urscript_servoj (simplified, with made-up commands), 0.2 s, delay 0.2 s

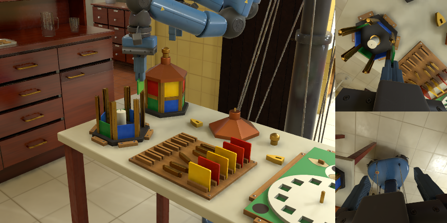R joints -17 7 107 0 -114 17, 449 -105 205, 0 0 -100, 0 -100 0, 94. L joints 42 10 101 0 -111 -126, 381 491 192, 0 0 -100, -99 -12 0, 3. Torso joints 830. Base. Camera -33 1514 526, 28 -88 -38, -95 -31 1
right: servoj([-0.2919, 0.1213, 1.8754, -0.0001, -1.9969, 0.2919])
right: rq_move(0)
left: servoj([0.7398, 0.1712, 1.7668, -0.0014, -1.9375, -2.1929])
left: rq_move(247)
set_torso([0.830])
set_base([0.000, 0.000, 0.0000])

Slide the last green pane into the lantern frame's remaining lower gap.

right: servoj([-0.2923, 0.1210, 1.8763, -0.0002, -1.9973, 0.2922])
left: servoj([0.7412, 0.1602, 1.6956, -0.0012, -1.8556, -2.1930])
left: rq_move(255)
set_base([0.000, 0.000, -0.0001])
